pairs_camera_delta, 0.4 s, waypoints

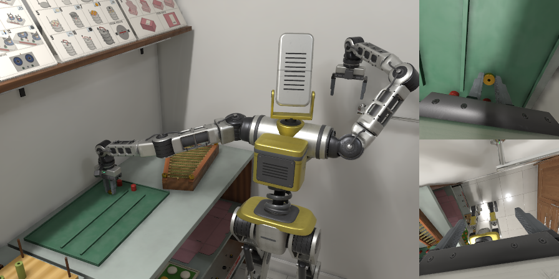R 583 -192 1647, 1 91 42, 90 18 -40, 110. L -442 227 1733, 1 91 42, -90 -18 41, 24. Base. Camera 960, -1 -91 -42

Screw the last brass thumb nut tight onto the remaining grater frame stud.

L: position x=+1 y=-24 z=-10 rotation rx=+0.0 ry=-0.4 rz=-0.2 grip=-24
